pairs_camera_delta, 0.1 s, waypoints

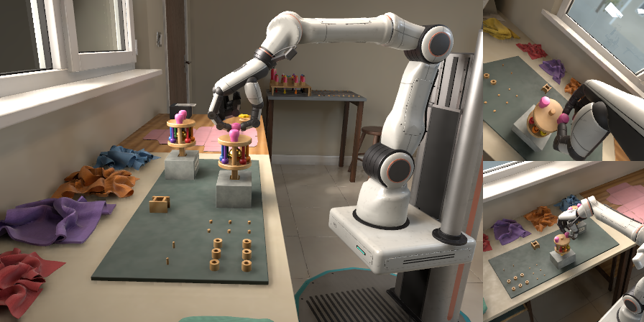R -17 -78 990, -1 96 29, -99 4 -14, 8, tips 24 44 154, 25 85 156, 9 62 94, -14 58 84, -30 58 76. Base. Camera 410, 1 -95 -30

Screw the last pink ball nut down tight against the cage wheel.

position x=+1 y=+0 z=+0 rotation rx=+0.2 ry=+20.7 rz=+6.1 grip=-8 thumb thumb_x=+1 thumb_y=+5 thumb_z=-1 index index_x=+1 index_y=-4 index_z=-1 middle middle_x=+0 middle_y=+1 middle_z=-4 ring ring_x=-1 ring_y=+2 ring_z=-4 little little_x=+0 little_y=+1 little_z=-3 | base forward=+0 left=+0 turn_left=+0.0
